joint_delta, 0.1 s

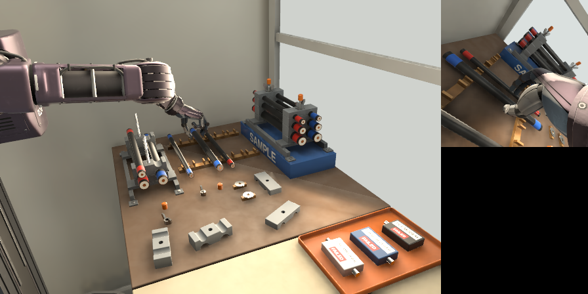R joints 82 -3 -109 83 40 -74 102, 525 135 81, 9 0 -100, 100 0 9, 29, tips 13 18 105, 20 60 105, 6 60 106, -9 34 56, -17 33 50. Torso joints 701. Base. Camera 284 -857 529, 28 85 -44, 94 -34 -7

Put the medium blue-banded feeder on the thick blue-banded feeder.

R441489530419423525459501t501500499i500500500m500500500r500500500l500500500 T501 B500500500
